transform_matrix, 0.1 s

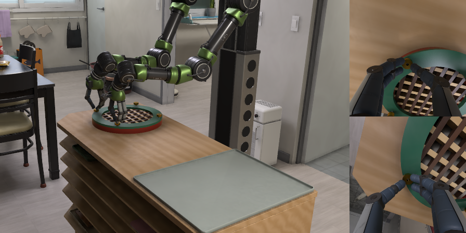R 643 -170 906, -1 2 -100, -56 83 2, 10, tips 0 -13 145, 12 14 147, -12 14 147. L 647 52 907, 0 2 -100, 16 -99 -2, 13, tips 0 14 146, 12 -15 148, -12 -16 148. Base. Camera 1510 1632 1527, -57 -76 -32, -81 59 3
right matrix: -0.831 -0.557 -0.008 0.643 -0.557 0.831 0.019 -0.170 -0.004 0.020 -1.000 0.906; gripper: 0.010; thumb: 0.000 -0.013 0.145; index: 0.012 0.014 0.147; middle: -0.012 0.014 0.147
left matrix: 0.988 0.157 0.002 0.647 0.157 -0.987 0.017 0.052 0.004 -0.016 -1.000 0.907; gripper: 0.013; thumb: 0.000 0.014 0.146; index: 0.012 -0.015 0.148; middle: -0.012 -0.016 0.148
base: 0.000 0.000 0.000

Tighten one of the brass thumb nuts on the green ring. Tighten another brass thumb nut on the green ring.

right matrix: -0.308 -0.951 0.003 0.644 -0.951 0.308 0.008 -0.172 -0.009 0.000 -1.000 0.906; thumb: 0.000 -0.014 0.146; index: 0.012 0.013 0.146; middle: -0.012 0.013 0.147
left matrix: 0.675 0.738 0.003 0.648 0.738 -0.675 0.002 0.050 0.004 0.001 -1.000 0.908; gripper: 0.010; thumb: 0.000 0.015 0.146; index: 0.012 -0.013 0.147; middle: -0.012 -0.013 0.147
